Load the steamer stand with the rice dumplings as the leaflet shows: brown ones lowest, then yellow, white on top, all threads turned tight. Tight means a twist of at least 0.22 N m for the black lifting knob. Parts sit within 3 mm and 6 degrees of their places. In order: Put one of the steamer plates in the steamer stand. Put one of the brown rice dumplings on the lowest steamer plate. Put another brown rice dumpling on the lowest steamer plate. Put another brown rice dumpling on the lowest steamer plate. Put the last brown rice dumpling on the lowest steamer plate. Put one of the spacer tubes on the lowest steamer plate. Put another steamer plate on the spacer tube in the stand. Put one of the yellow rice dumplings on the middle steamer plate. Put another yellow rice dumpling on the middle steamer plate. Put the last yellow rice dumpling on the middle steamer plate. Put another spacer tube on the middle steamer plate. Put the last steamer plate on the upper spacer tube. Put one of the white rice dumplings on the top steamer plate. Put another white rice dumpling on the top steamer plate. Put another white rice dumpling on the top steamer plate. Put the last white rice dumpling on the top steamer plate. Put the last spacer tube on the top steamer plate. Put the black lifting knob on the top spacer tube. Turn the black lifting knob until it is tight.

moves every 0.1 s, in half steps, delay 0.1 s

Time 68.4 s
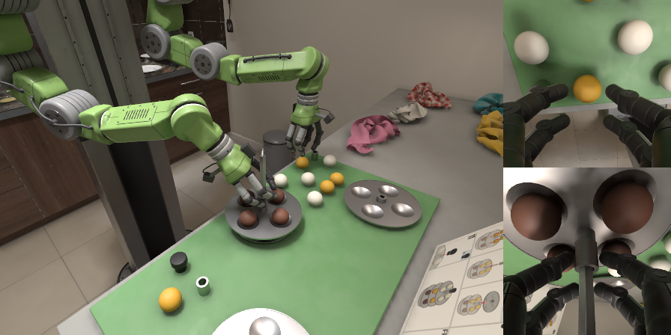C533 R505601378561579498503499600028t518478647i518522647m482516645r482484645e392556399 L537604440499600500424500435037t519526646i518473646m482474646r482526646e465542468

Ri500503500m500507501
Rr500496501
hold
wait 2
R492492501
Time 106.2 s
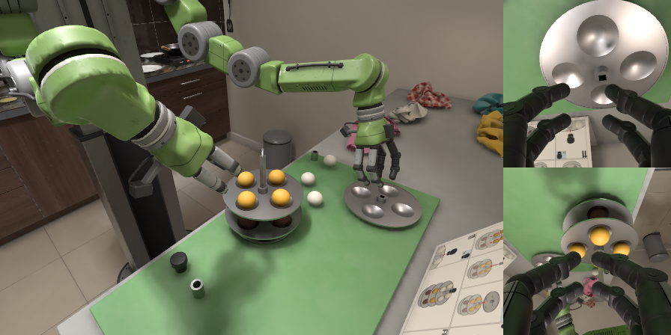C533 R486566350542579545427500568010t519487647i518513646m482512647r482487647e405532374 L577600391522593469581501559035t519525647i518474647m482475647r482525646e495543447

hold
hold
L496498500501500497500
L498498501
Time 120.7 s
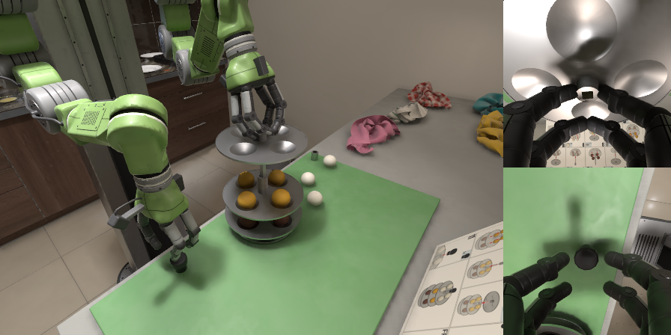C533 R457603343500600500415500553035t519475647i518526647m482525647r482475647e396547389 L505559375527591470575500567016t519516646i518484646m482495642r482506642e457542452

hold
hold
R501500502 L499498503
R502500504 L500500504
L500500504500498500500
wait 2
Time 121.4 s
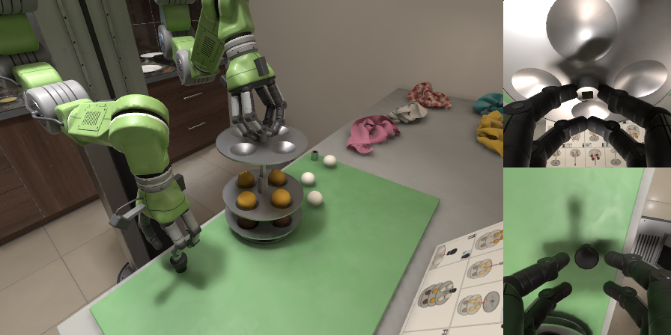C533 R457603343500600500415500553035t519475647i518526647m482525647r482475647e396547389 L505559375527591470574500567016t519516646i518484646m482495642r482506642e457542452

L500500500500498500500
L500504500500496500500
L501508502500496500500
L499512503
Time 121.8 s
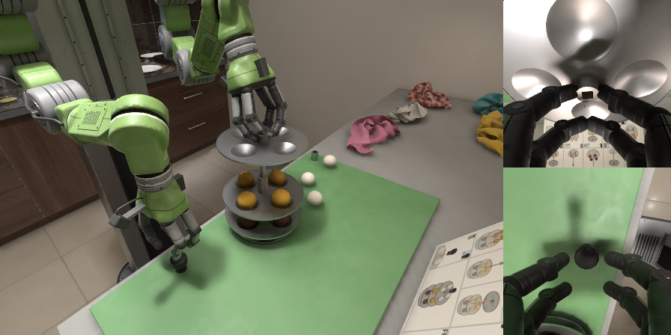C533 R457603343500600500415500553035t519475647i518526647m482525647r482475647e396547389 L505560375528592471573500568016t519516646i518484646m482495642r482506642e457542452

L499516503
L497520503
Re502516499 L497522503e499504503
L499526503
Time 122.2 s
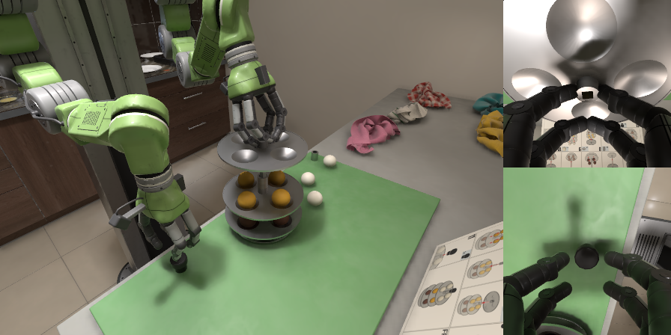C533 R457603343500600500415500553035t519475647i518526647m482525647r482475647e396547389 L505563375528592471573500569016t519516646i518484646m482495642r482506642e456544453

L499536503
L499542503
L496544502
L498540501
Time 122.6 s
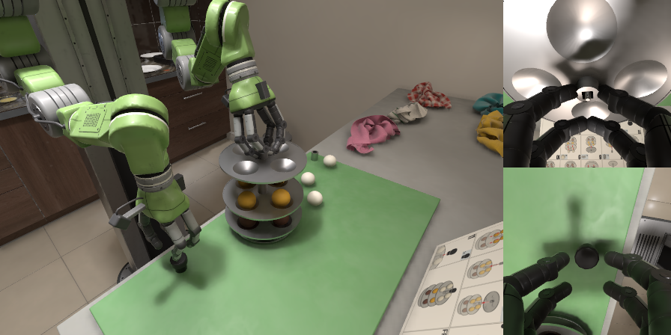C533 R457603343500600500415500553035t519475647i518526647m482525647r482475647e396549389 L506571375528592471573500569016t519516646i518484646m482495642r482506642e455547455

L498532501
L499522503
L497510503
hold
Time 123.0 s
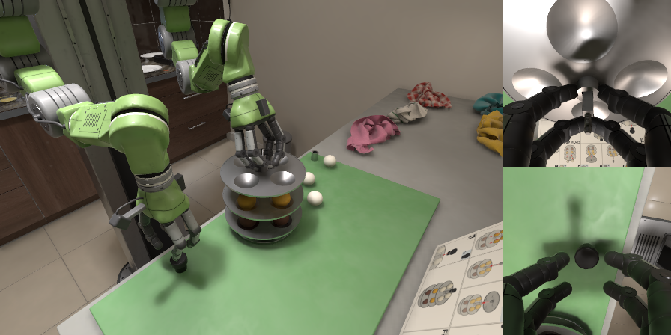C533 R457603343500600500415500553035t519475647i518526647m482525647r482475647e396549389 L505578375528592471573500569016t519516646i518484646m482495642r482506642e454550457

hold
hold
L498500501t500494498i500510497m500503499r500496499
L498502501t500501500i500501500m500501500r500499500
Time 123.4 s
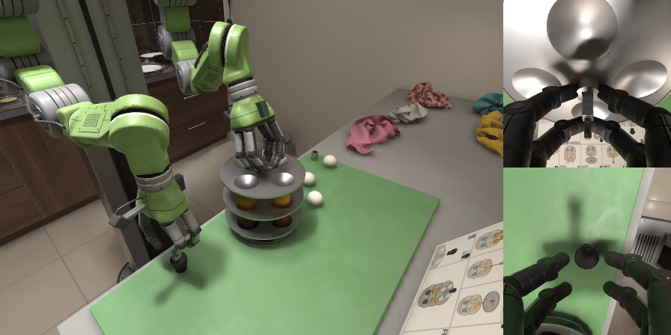C533 R457603343500600500415500553035t519475647i518526647m482525647r482475647e396549389 L505579375528591471573500569016t519516646i518484646m482495642r482507642e454550457

Li500499500m500499500r500501500
Lt500501500i500498500m500498500r500502500
Lt500501500i500498500m500498500r500502500
Lt500502500i500497500m500497500r500503500
Lt500508500i500492500m500488502r500511502
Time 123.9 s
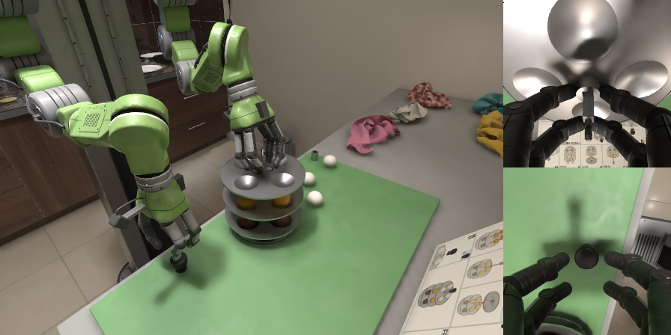C533 R457603343500600500415500553035t519475647i518526647m482525647r482475647e396549389 L505579375528592471573500569021t519519647i518482646m482492643r482509643e454550457

Lt500510500m500486503r500513503
L494496507t500509500i500493500m500487503r500512503
L488488514t500506500i500495500m500492502r500508502
L480478524t500499500i500498500m500495501
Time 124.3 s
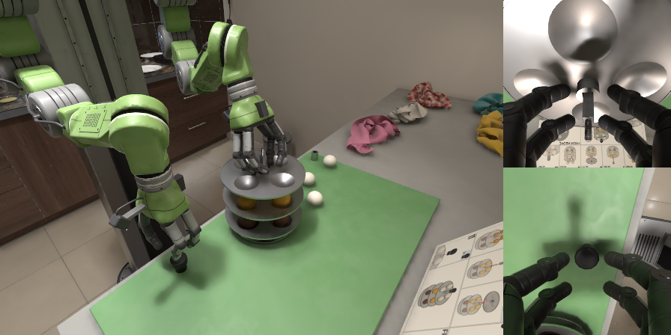C533 R457603343500600500415500553035t519475647i518526647m482525647r482475647e396549389 L505579376528592471573500569038t519529647i518474646m482478646r482522646e454550457

L470470532m500496500r500503500
L463464546501506502500i500501500m500497500r500502500
L463460557503514503500r500502500
L476472571509526505500
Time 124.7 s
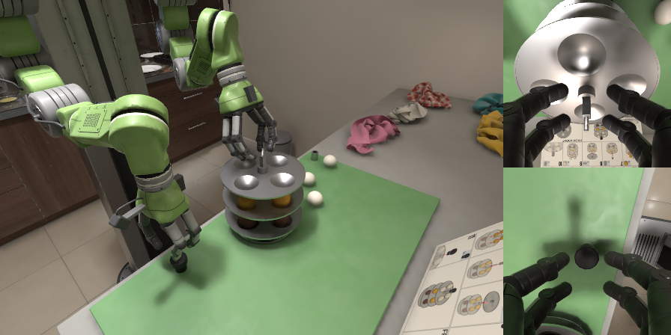C533 R457603343500600501415500553035t519475647i518526647m482525647r482475647e396549389 L498572384527592470575500567038t519527647i518473646m482474646r482525647e451549463

L496488582513536510500
L516508589517546510500
L532524591520554511500
L539540583524560510500
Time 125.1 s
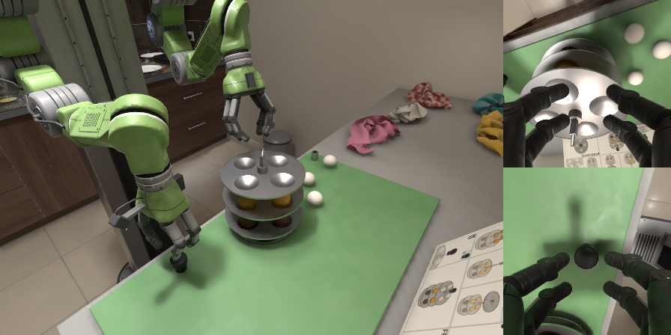C533 R457603343500600500415500553035t519475647i518526647m482525647r482475647e396549389 L498571401514595473590499543037t519527647i518474646m482473646r482526647e448547471

L545550570525560507500
L545566550523560503500
L544576533522558501500
L542584517523554497500
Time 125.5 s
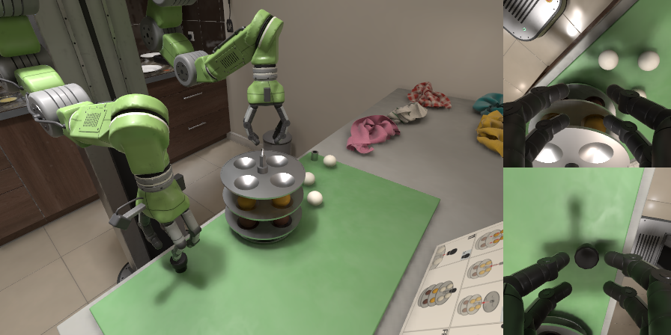C533 R457603343500600500415500553035t519475647i518526647m482525647r482475647e396549389 L507583414499599486600501501037t519527647i518474646m482473646r482526647e451547470

L539582505519546494500
L528572499513534495500
L519556499509524496500
L509538501505514496500
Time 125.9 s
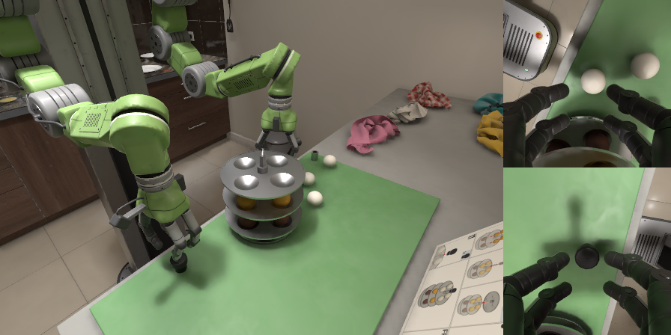C533 R458603343500600500415500553035t519475647i518526647m482525647r482475647e396549389 L515600415498600499595501470037t519527647i518474646m482473646r482526647e458555464

L503524501
hold
L498502501
hold
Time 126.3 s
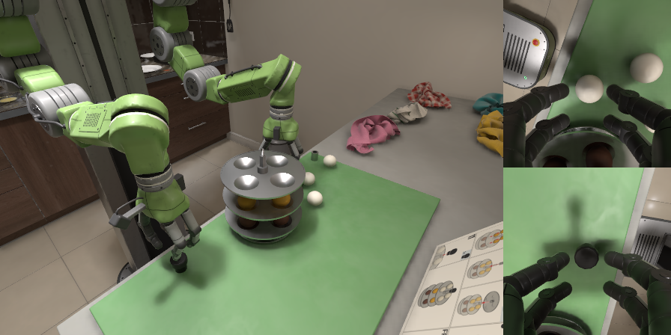C533 R457603343500600500415500553035t519475647i518526647m482525647r482475647e396549389 L516604415500600500594500466037t519527647i518474646m482473646r482526647e458558464

hold
Re500490500 L500514500e500494500
L502530499
L503542501
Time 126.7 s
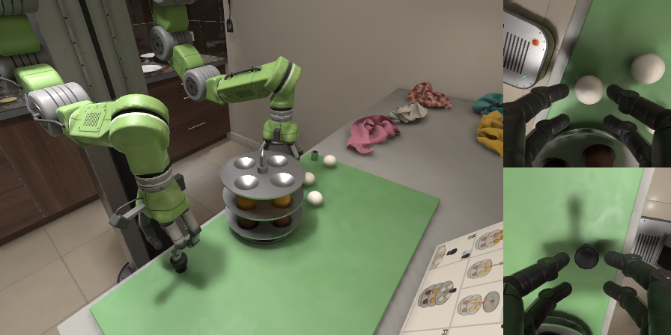C533 R457603343500600500415500553035t519475647i518526647m482525647r482475647e396548389 L516606415500600500594501466037t519527647i518474646m482473646r482526647e458557464

L501548502
L500538500
L498528501t500497500i500502500m500502500r500497500
L498516501t500492500i500508500m500507500r500492500
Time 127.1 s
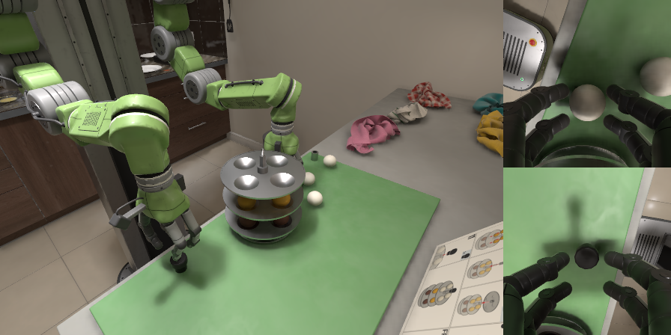C533 R457603343500600500415500553035t519475647i518526647m482525647r482475647e396548389 L517615415499600500594501467037t519527647i518474646m482473646r482526647e458560464

Lt500488500i500511500m500511500r500488500
Lt500493500i500507500m500508500r500493500
Lt500498499i500504498m500503499r500496498
Lt500499498i500506497m500503498r500495497
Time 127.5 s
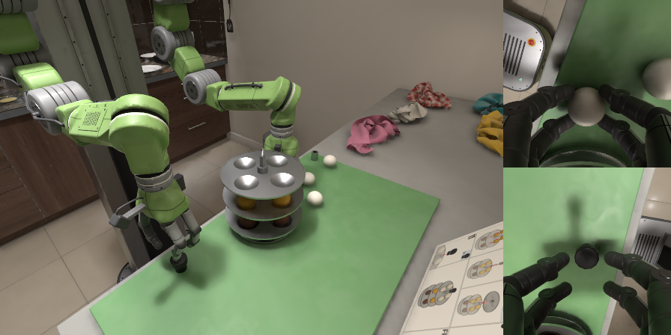C533 R457603343500600500415500553035t519475647i518526647m482525647r482475647e396548389 L517617415500600500594500467023t519519647i518479647m482481647r482519647e458560464

hold
Li500504499m500502499r500496499
Lt500499500i500502500m500500499r500498500
L498490501
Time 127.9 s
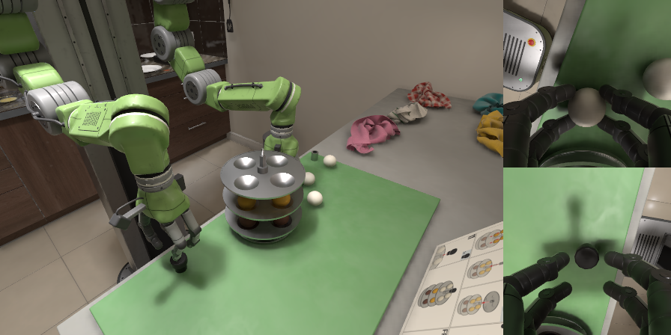C533 R457603343500600500415500553035t519475647i518526647m482525647r482475647e396548389 L517617415500600500594500467023t519519646i518480646m482481646r482519646e458560464

L498478501i500502499
L498460501m500501500
L498444501
L498424501
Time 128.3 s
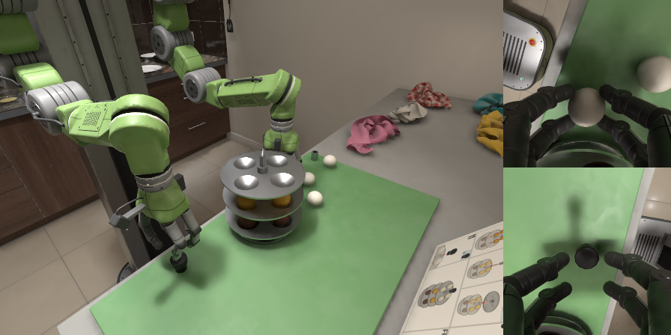C533 R457603343500600500415500553035t519475647i518526647m482525647r482475647e396548389 L517611415500600500594500467023t519519646i518480646m482480645r482519646e458559464

L500408500i500503499m500502500r500498499
L501398491501506502500t500498499i500504499r500497499
L503396477501512502500
L506402456500516500500
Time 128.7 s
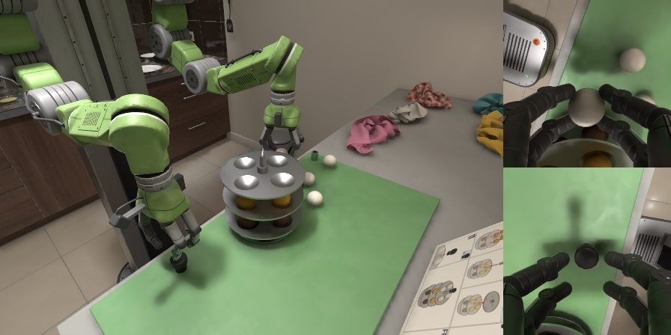C533 R457603343500600500415500553035t519475647i518526647m482525647r482475647e396548389 L517592414500600500593500464022t519519646i518480646m482481646r482518646e460552463

L509410440500518500500m500502499
L512422425501520502500
Re502502499 L513430417501522502500e540420440
L514440409500524500500m500502500
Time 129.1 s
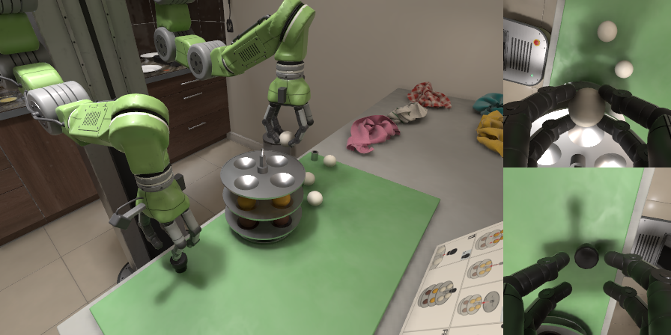C533 R457603343500600500415500553035t519475647i518526647m482525647r482475647e396548389 L519574400500600500587501452022t519519646i518481646m482481645r482518646e467538453

L514446405499524498500
L509454403499520498500
L505454403497518499500
L492462408497516499500r500497498
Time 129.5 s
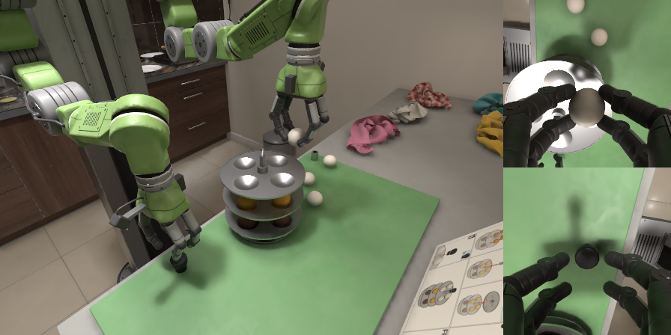C533 R458603343500600500415500553035t519475647i518526647m482525647r482475647e396548389 L522564380499600501579501438022t519519646i518481646m482481646r482518646e475525438

L477474419497510499500
L455492441497504499500
L437508464497502499500r500497499
L418526487t500499500i500502500m500501500r500499500
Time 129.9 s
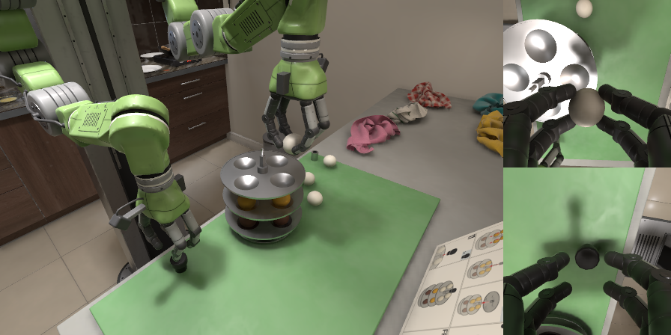C533 R458603343500600500415500553035t519475647i518526647m482525647r482475647e396548389 L516560364499600501574501433022t519519646i518481646m482481646r482518645e477518426

L408538504i500501500
L413546515
L427546518i500502499r500498500
L453548518t500497500i500505499m500504499r500495500
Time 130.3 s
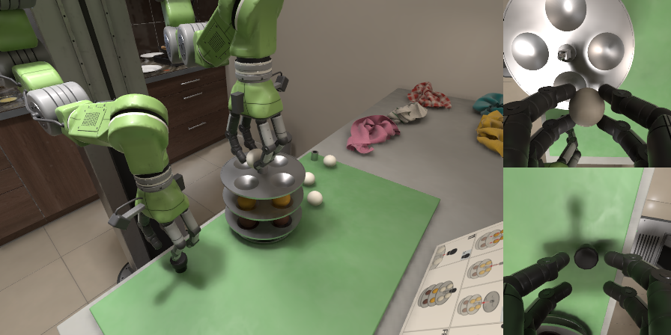C533 R457603343500600500415500553035t519475647i518526647m482525647r482475647e396548389 L498568365500600500574500433022t519519646i518481646m482481646r482518646e466525430

L477544516t500497499r500495499
L493536514i500505499m500504499
L502524510
L503510507m500503499r500497499
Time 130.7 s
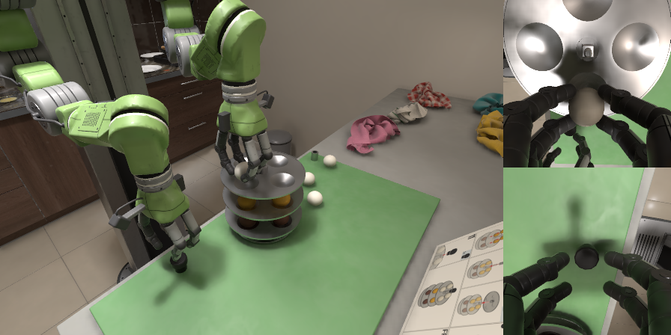C533 R457603343500600500415500553035t519475647i518526647m482525647r482475647e396548389 L493576367500600500574500433020t519518646i518481646m482481646r482517646e462532435

Lt500499500i500503499m500502500r500498500
hold
Lm500502499r500498499
L498500501
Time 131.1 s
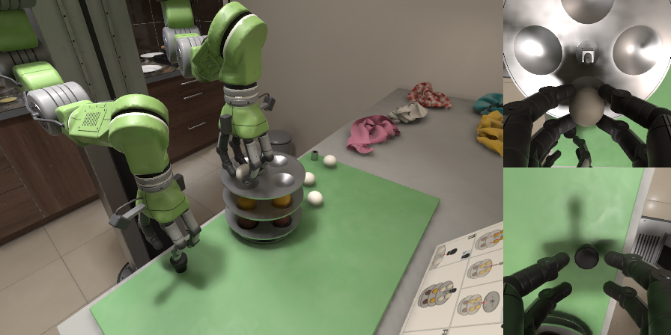C533 R457603343500600500415500553035t519475647i518526647m482525647r482475647e396548389 L494577368500600500574500433021t519518646i518481646m482481646r482518646e462533436

L500508500
L500516500
L501516502
L499512503m500501500r500498500
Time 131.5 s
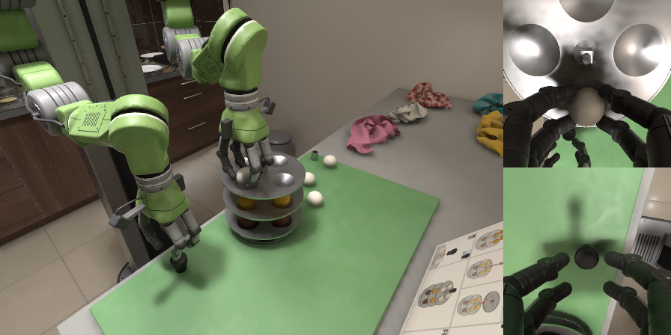C533 R457603343500600500415500553035t519475647i518526647m482525647r482475647e396548389 L494580367500600501574501433021t519518646i518481646m482482646r482518646e462534435

L499508503t500499500i500501500r500499500
Lt500501500i500499500m500499500r500501500
L499500503t500502500i500498500m500499500r500501500
Lt500502500i500498500m500498500r500502500
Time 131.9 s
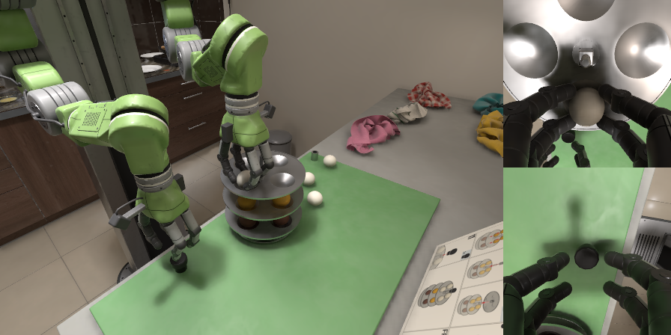C533 R457603343500600500415500553035t519475647i518526647m482525647r482475647e396548389 L494581367500600500574500433022t519519646i518481646m482481646r482518646e462535436

Lt500503500i500497500m500497500r500503500
Lt500505500i500495500m500494500r500506500
Lt500505500i500495500r500506500
L499496503
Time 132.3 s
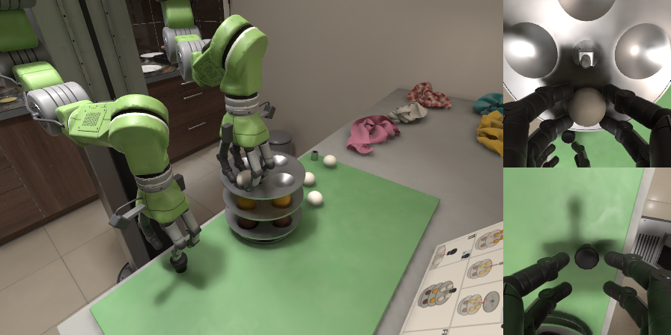C533 R457603343500600500415500553035t519475647i518526647m482525647r482475647e396548389 L494581367500600500574500433031t519524646i518477646m482477646r482523646e462535436

L498488501
L497476499t500501500m500499500
L496456500m500499500
L495440498m500499500
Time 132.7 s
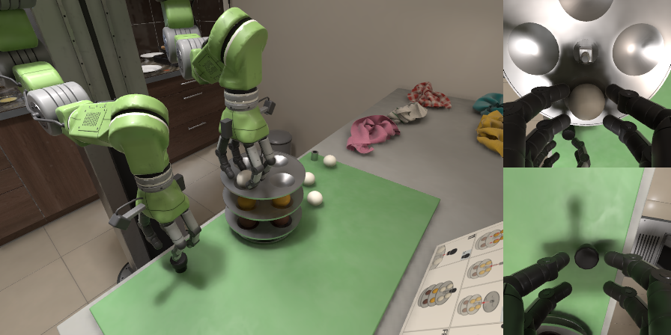C533 R457603343500600500415500553035t519475647i518526647m482525647r482475647e396548389 L494578367500600500574500433036t519526646i518474646m482474646r482526646e462534435

L497428499m500499500
L502428504498502501500m500500501
L521446515
L545464529
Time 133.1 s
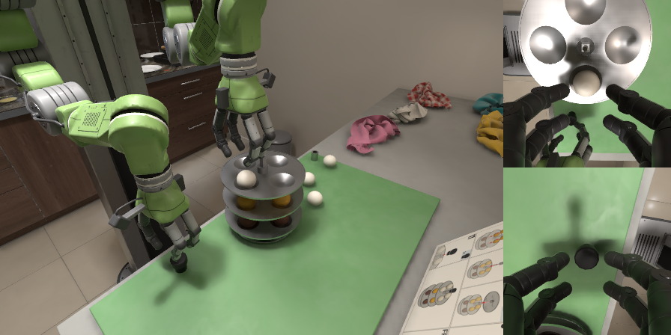C533 R457603343500600500415500553035t519475647i518526647m482525647r482475647e396548389 L494564367500600499574500432036t519526646i518474646m482473646r482526646e463525434

L569478545499502503500
L586486555
L595494562499504503500
L596500564496504502500
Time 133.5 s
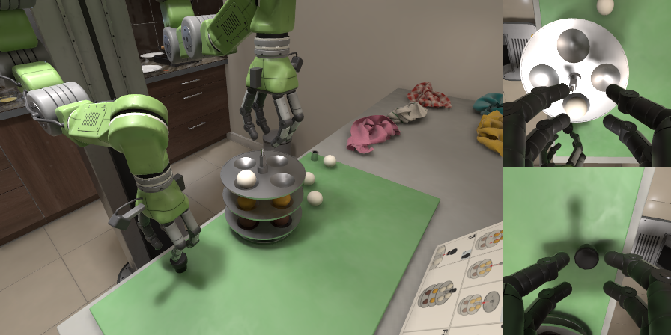C533 R457603343500600500415500553035t519475647i518526647m482525647r482475647e396548389 L510560376498600498573500432036t519526646i518474646m482474647r482526646e469522437

L595510562496502502500
L592524559498502501500
L583544552498504501500
L568566543498504501500
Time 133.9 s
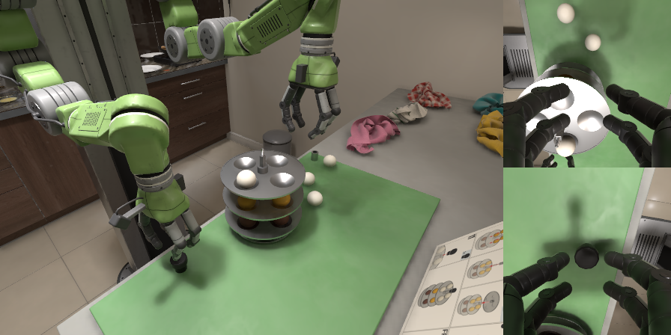C533 R457603343500600500415500553035t519475647i518526647m482525647r482475647e396548389 L530563388496600496571500430036t519526646i518474646m482474647r482526646e478523441

L543588530498502501500
L522604517497502499500
L507610506497502499500
L499608503497502499500
